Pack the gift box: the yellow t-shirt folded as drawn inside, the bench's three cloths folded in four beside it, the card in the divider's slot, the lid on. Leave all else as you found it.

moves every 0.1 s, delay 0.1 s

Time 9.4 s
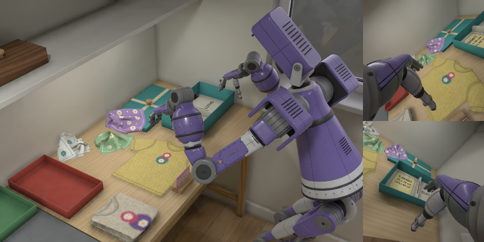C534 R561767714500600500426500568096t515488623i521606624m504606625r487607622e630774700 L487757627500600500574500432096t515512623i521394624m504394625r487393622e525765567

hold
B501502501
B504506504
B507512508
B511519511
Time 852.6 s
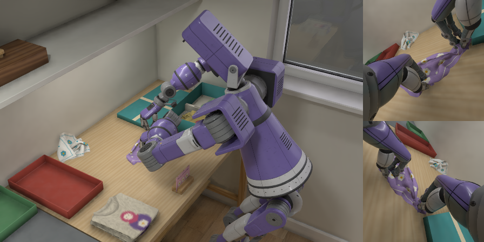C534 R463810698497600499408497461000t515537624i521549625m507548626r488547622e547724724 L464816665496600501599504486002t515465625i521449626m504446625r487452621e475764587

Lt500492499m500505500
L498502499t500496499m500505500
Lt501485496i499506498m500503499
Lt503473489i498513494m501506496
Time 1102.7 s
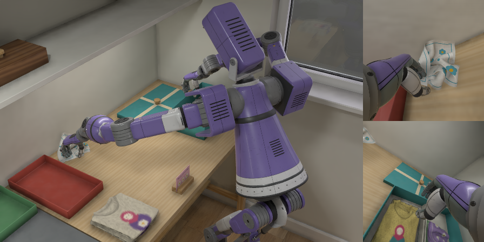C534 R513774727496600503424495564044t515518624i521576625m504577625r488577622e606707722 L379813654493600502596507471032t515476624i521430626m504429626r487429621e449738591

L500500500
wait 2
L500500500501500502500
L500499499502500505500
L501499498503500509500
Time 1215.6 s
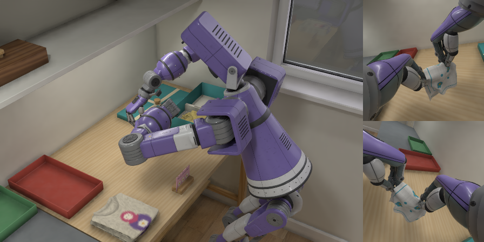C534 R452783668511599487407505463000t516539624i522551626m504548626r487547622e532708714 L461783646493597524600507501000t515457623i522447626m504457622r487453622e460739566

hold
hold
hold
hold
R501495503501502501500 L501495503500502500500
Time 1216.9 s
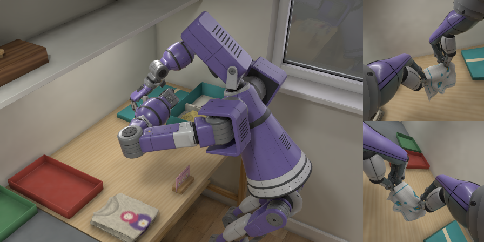C534 R456773677507599491403504475000t516539624i522551626m504548626r487547622e541697717 L462773655495597526599509485000t515457623i522447626m504457622r487453622e459734570

R510490523502506501500 L504489522502508500500
R510489523502505501500 L504490523502508500500
R510491524502505500500 L505491524501508499500
R510492526502506500500e520504510 L506492525502509499500e501494514
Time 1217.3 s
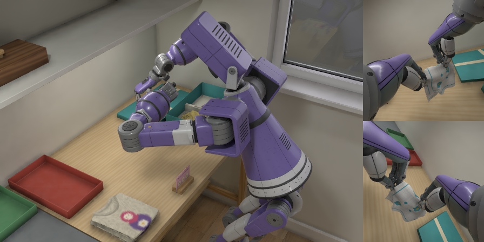C534 R460768688504600494401503485000t516539624i522551626m504548626r487547622e549696721 L464767665499596528596510472000t515457623i522447626m504457622r487453622e459731575

R511494526502506501500 L506493525502509499500
R511496525502505501500 L507495524502508500500
R511496525502505500500 L507496524501506500500
R511497525502504500500 L507497525501505500500
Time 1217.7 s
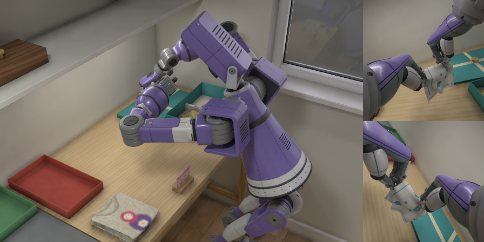C534 R464765697502600496400502493000t516539624i522551626m504548626r487547622e557697725 L466764675503595530592509462000t515457623i522447626m504457622r487453622e459730582

R511497526501503500500 L508497526501504500500
R511498525501503500500 L509498525501503500500
R511498525502503500500e517509507 L509498525500503500500e506496523
R511499523502503500500 L508499523500503500500e506495521
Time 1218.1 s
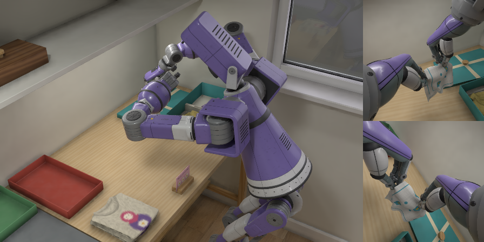C534 R469764708502600498400502498000t516539624i522551626m504548626r487547622e564698728 L470763685505595530589509456000t514457623i522447626m504457622r487453622e461730591

R510499521501503500500 L507499521
R507500516 L506499516500502500500
R505499512501501500500 L505499512
R503500506
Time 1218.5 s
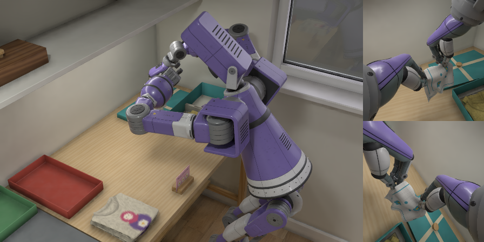C534 R473763718501600500400501502000t516539624i522551626m504548626r487547622e569701730 L473763695507595530587509452000t514457623i522447626m504457622r487453622e464728599

L500500502501500500500
L500500500
hold
hold
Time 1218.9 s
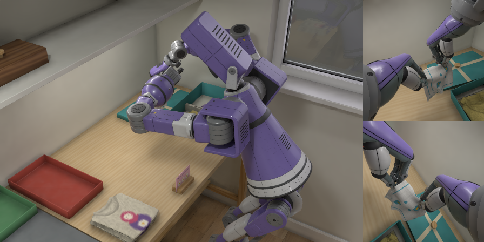C534 R474763719502600500400502502000t516539624i522551626m504548626r487547622e570702730 L474763697507595530587509452000t514457623i522447626m504457622r487453622e464729600

hold
hold
hold
hold
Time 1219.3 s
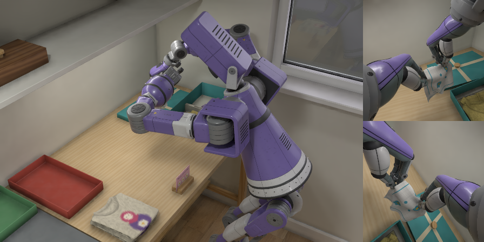C534 R474763719502600500400502502000t516539624i522551626m504548626r487547622e570702730 L474763697507595530587509452000t514457623i522447626m504457622r487453622e464729600

hold
hold
hold
hold
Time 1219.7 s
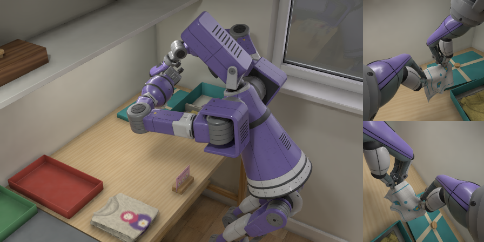C534 R474763719502600500400502502000t516539624i522551626m504548626r487547622e570702730 L474763697507595530587509452000t514457623i522447626m504457622r487453622e464729600

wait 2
B500500499
B500500492
B500499479
B500499463
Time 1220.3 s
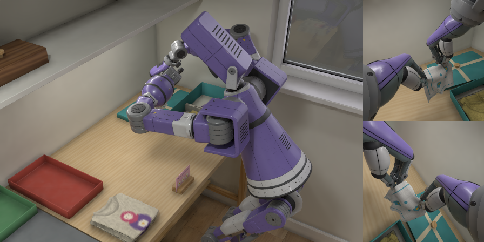C534 R474763720502600500400502503000t516539624i522551626m504548626r487547622e571702730 L474763697507595530587509452000t514457623i522447626m504457622r487453622e464729601

B501499450
B501498439
B501498431
B500498425
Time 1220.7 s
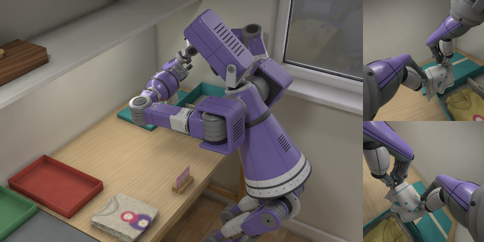C534 R488763731502600500401502514000t516539624i522551626m504547626r487547622e588702730 L485763708510595529581509442000t514457623i522447626m504457622r487453622e465729616

B500498424
B501498424
R500500500 B501498430
B501498437
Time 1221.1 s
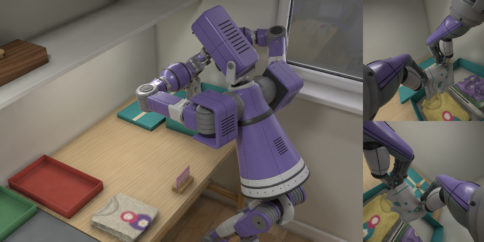C534 R518763747501600500406501535000t516539624i522551626m504547626r487547622e616702724 L510763726516595526567509426000t514457623i522447626m504457622r487453622e470729640

B500498445
B500499457
B500499472
B500500486
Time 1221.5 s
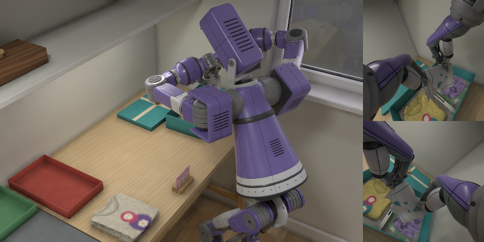C534 R546763756501600499415501552000t516539624i522551626m504547626r487547622e635702717 L535763736521595523551509415000t514457623i522447626m504457622r487453622e478729657

hold
hold
hold
hold
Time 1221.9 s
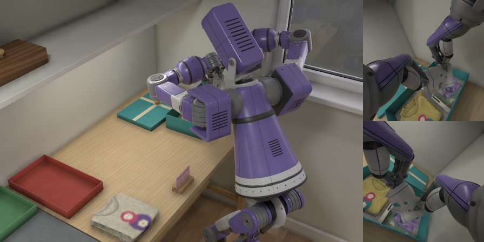C534 R549763756501600499416502554000t516539624i522551626m504547626r487547622e637702715 L538763737521595522549509414000t514456623i522447626m504457622r487453622e479729660

hold
hold
hold
hold
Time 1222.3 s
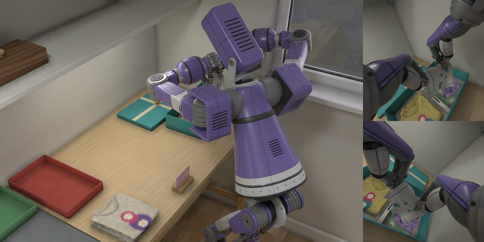C534 R550763756502600499416502554000t516539624i522551626m504547626r487547622e637702715 L538763737522595522549509414000t514456623i522447626m504457622r487453622e479729659

hold
hold
hold
hold
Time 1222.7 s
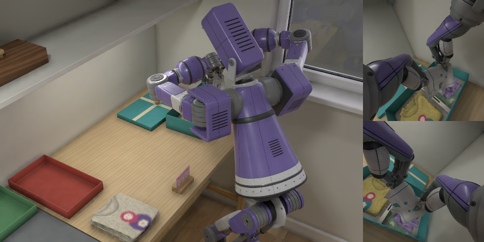C534 R550763756502600499416502554000t516539624i522551626m504547626r487547622e637702715 L538763737522595522549509414000t514456623i522447626m504457622r487453622e479729660

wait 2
R498500506 L498500506
R495500512 L495500512
R492501518 L493501518
R490501523 L491501522500499500500
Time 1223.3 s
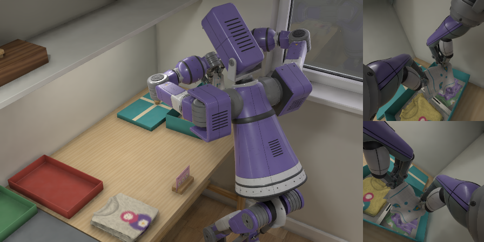C534 R549763758502600499416502554000t516539624i522551626m504547626r487547622e636702716 L537763739522595522549509414000t514456623i522447626m504457622r487453622e479729660

R490501524500499500500 L490501524
R490501524 L490501524
R489502523 L489502523500499501500
R488503521e478504506 L489503521e508497505
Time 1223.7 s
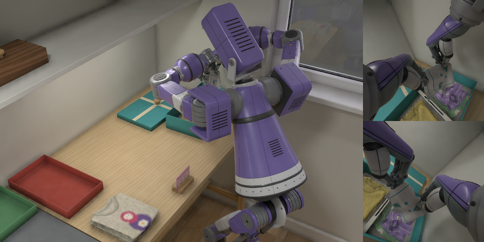C534 R545764768502600499415502553000t516539624i522551626m504547626r487547622e628704719 L533763749521595522550509414000t514456623i522447626m504457622r487453622e483729662

R488506520e477505506 L488505520501499500500e507498505
R488509520e477508505 L488509519e507502504
R488515519500499500500e476513505 L488515519500499500500e508507503
R488518518 L488519517e508508503
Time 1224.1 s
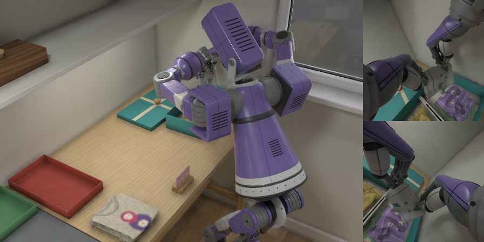C534 R540766777502600499415502553000t516539624i522551626m504547626r487547622e618707721 L528765757521595522551509414000t514456623i522447626m504457622r487453622e486728664

R490522513 L490522512e506510502
R492523509 L493523508501499500500e504511500
R495524505 L495524505
R497525503 L497525503
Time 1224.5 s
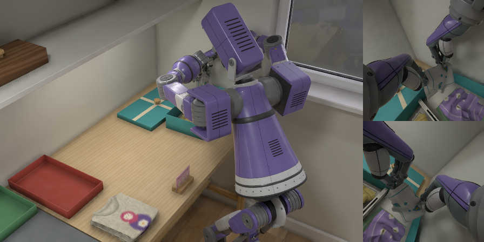C534 R535775782502600499415502552000t516539624i522551626m504547626r487547622e610713723 L524774763520595522552509415000t514456623i522447626m504457622r487453622e489732665

R498524502 L498524501
R498523501 L499523500
R499518500 L499518501
R500514500 L500514500
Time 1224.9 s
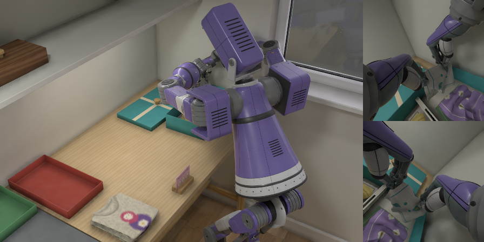C534 R534785783502600499415502552000t516539624i522551626m504547626r487547622e607719723 L523784764520595523552509415000t514456623i522447626m504457622r487453622e490738665

L500507500
R500502500
L500500500
hold
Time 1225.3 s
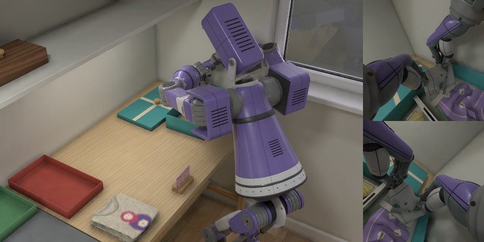C534 R534788783502600499415502552000t516539624i522551626m504547626r487547622e606721723 L523788764520595523552509415000t514456623i522447626m504457622r487453622e491740664

hold
hold
hold
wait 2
R499502501502500503500 L499502501501500503500
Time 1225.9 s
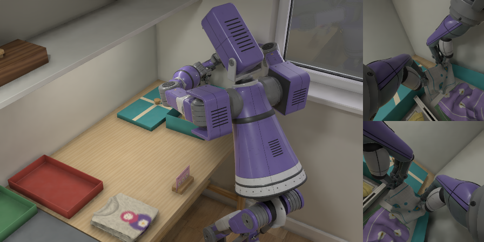C534 R534788783502600499415502552000t516539624i522551626m504547626r487547622e606721723 L523788764520595523552509415000t514456623i522447626m504457622r487453622e491740664

R498505501504500506500 L498504501503500505500
R499508501505500509500 L499507501505500508500
R500510500506500510500 L499510500506500509500
R501513500504500508500 L501514500504500507500e504505500
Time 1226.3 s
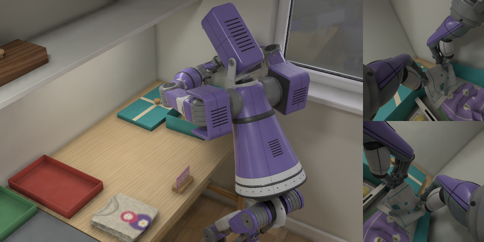C534 R533791784493600505415491552000t516539624i522551626m504547626r487547622e610723723 L522790765512595528551518416000t514456623i522447626m504457622r487453622e491741664

R502516499502500504500 L502515499
R503515499501500502500e503506499 L503515498501500501500
R505513497 L505514496
R509510494500500500500 L509511494
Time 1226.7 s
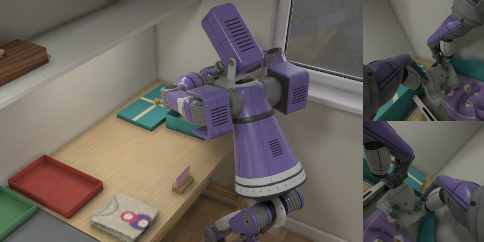C534 R534797783487599508416485552000t516539624i522551626m504547626r487547622e613727723 L523796764508595531550523417000t514456623i522447626m504457622r487453622e493743664

R512509492499500499500 L512508493499500499500
R514508492 L514507492
R513506492499500498500 L513506492499500499500
R513506492499500498500 L513506492499500499500
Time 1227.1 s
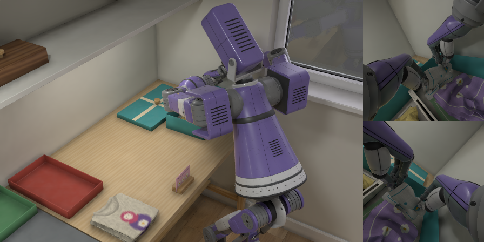C534 R539800781488599507416486552000t516539624i522551626m504547626r487547622e617727722 L528799761509595530551521416000t514456623i522447626m504457622r487453622e494746664

R512504492499500498500 L513505492499500498500
R513504493498500498500 L512504493
R511503494498500498500 L511503494499501499500e501500500
R508503495499500498500 L509502495e501498501
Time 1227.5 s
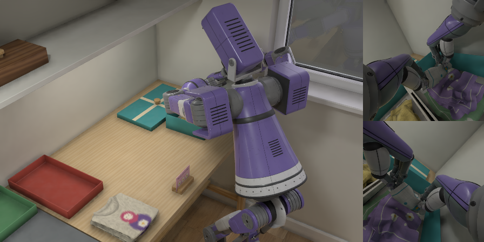C534 R544802778490599506415489552000t516539624i522551626m504547626r487547622e622726722 L532801758511595529551520416000t514456623i522447626m504457622r487453622e495748663

R506502496 L507501496499500499500
R504500498
hold
R500500500
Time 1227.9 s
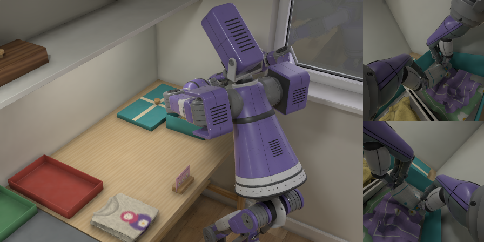C534 R547803776492600505415491552000t516539624i522551626m504547626r487547622e624725721 L535802757512595528551518416000t514456623i522447626m504457622r487453622e496748663

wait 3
R502500499499500499500 L502501499
R504501497 L504501497
R507501496499500498500 L508502495500500499500
R509502495499500497500 L509502494
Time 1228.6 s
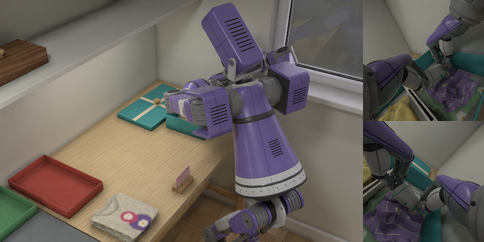C534 R547803775493600504415492552000t516539624i522551626m504547626r487547622e625725721 L536802756512595527551518416000t514456623i522447626m504457622r487453622e496748663

R509502494498500497500e504494499 L510502494
R509502494498500497500e504494499 L510501494
R510501494498500498500e506495499 L510502494499500499500
R510503493499500498500 L510503494
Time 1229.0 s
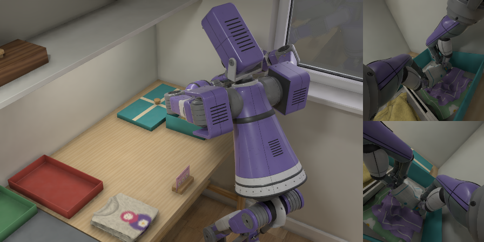C534 R551803773497600502415496552000t516539624i522551626m504547626r487547622e626722721 L540803754512595528551518416000t514456623i522447626m504457622r487453622e497750663

R510502494499500498500 L510502494
R510502495499500498500 L510501494
R510503495499500498500 L510503494499500500500
R509503495499500499500 L510503495
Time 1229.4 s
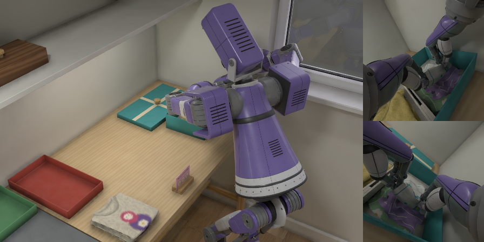C534 R555804771500600500415499552000t516539624i522551626m504547626r487547622e629721720 L544803751513595527551517416000t514456623i522447626m504457622r487453622e498751663

R507502495499500499500 L508502496499500500500
R505501497 L506501497
R502500499
hold
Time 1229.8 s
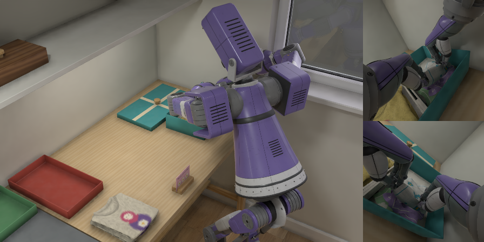C534 R558805769501600499415501552000t516539624i522551626m504547626r487547622e632721719 L547805749513596526551515416000t514456623i522447626m504457622r487453622e500752663

hold
Rt503529486i498483492m501492495r500502500 Lt504477489i497520491m501502499r500498500
Rt501512494i499499498m500505498r499511501 Lt502493496i498505497m500492501r500490501
R501501500t499492500i500513500m499516500r499520500 Lt501512501i499489499m499479504r500485500
Rt499484500i502518500m499518500r499522501 L500500499t501520502i499489499m499481503r500484500
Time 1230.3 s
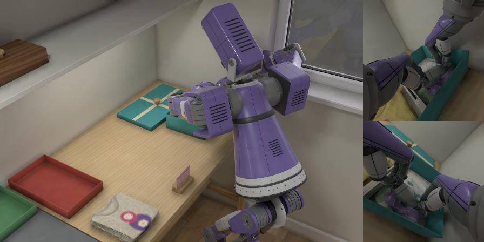C534 R559805769501600499415502552000t516539624i519553626m505549625r487550622e632721719 L548805749513596526551515416000t514456623i522447626m504455623r487450622e500752663

Rt499480501i501517499m500513500r501513499 Lt501523503i500484499m500484502r501490499
Rt500489501i500509500m500510500r501506499 Lt500513501i500490500m501489500r500491500
Rm500505500r501501499 Lt500503500i500495500m501494500
hold
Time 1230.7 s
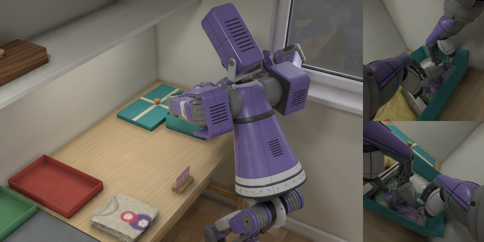C534 R559806769501600499415502552031t515523624i521571625m504567625r487570622e632721719 L548805749513596526551515416030t515477625i521431625m504433625r488434622e499752663

Ri500499500 Li500501500r500499500
hold
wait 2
R500500499 L501500500
hold
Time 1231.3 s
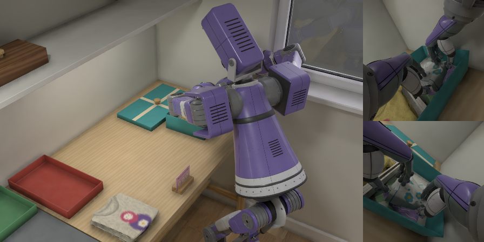C534 R559806769501600499415502552033t515523625i521570625m504570625r487571622e632721719 L548805749513596526551515416031t515476624i521431625m504430626r487430622e499752663

L501500499
R501500500
L500500499
R501501500 L500500499
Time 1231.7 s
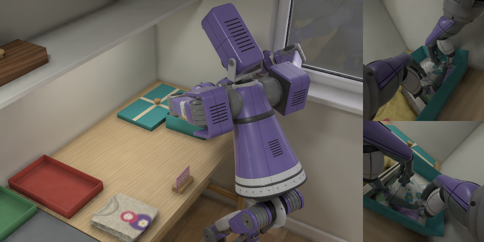C534 R559806768501600499415502552033t515523625i521570625m504570625r487571622e632721719 L548805749513596526551515416031t515476624i521431625m504430626r487430622e500752663

hold
hold
L501500499
R500500499 Le500496501
L500500500
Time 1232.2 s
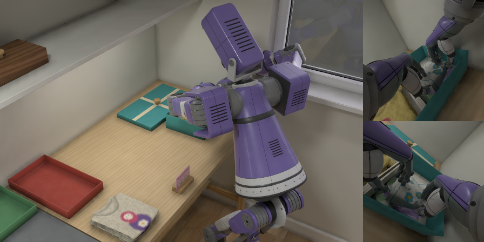C534 R559806768501600499415502552032t515523625i521570625m504570625r487571622e632721719 L548805748513596526551515416031t515476624i521431625m504430626r487430622e499752663

hold
L500501500
hold
R500499500 L500499500
R500494500 L500495500
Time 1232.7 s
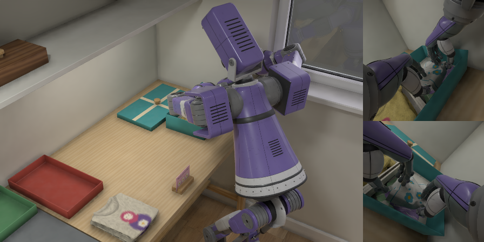C534 R559806768501600499415502552032t515523625i521570625m504570625r487571622e632721719 L548805748513596526551515416031t515476624i521431625m504430626r487430622e499751664

R500488500 L499489499
R500483501 L499484499
R500481500 L499481498
R499479500 L497480498499501501500
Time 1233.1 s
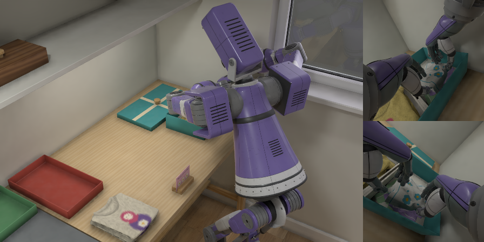C534 R560802768501600499415502552032t515523625i521570625m504570625r487571622e634719719 L548801748513596526551515416031t515476624i521431625m504430626r487430622e498750664

R498480500 L494480497497503502500
R495481501 L489480497496505503500
R491484502500501501500 L484482497495507504500e484481500
R488486502 L480484497495507504500
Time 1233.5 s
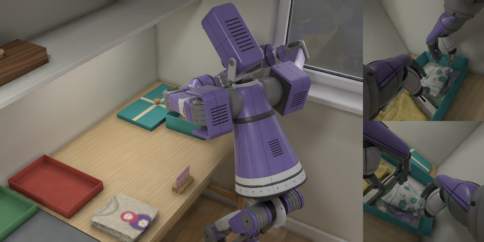C534 R559794768501600499415501552032t515523625i521570625m504570625r487571622e635716718 L546793747512597523549514414031t515476624i521431625m504430626r487430622e494745664

R488487502501500501500e491491503 L478486497495507504500
R488488501e492491502 L478488495496507504500
R488489500501499501500 L480489494497507504500
R488492499 L482491493497507503500
